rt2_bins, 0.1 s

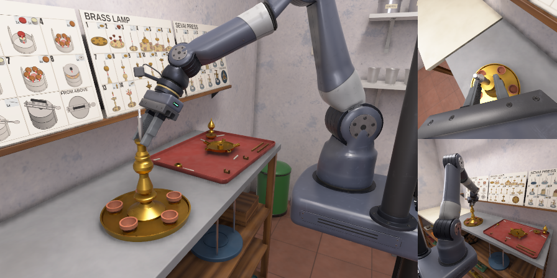R 483 348 210, 19 57 -80, 95 -31 1, 29. Base. Camera 1 829 427, 49 -81 -31, -85 -52 0

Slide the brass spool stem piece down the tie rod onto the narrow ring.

0 128 128 128 128 128 128 150 128 128 128
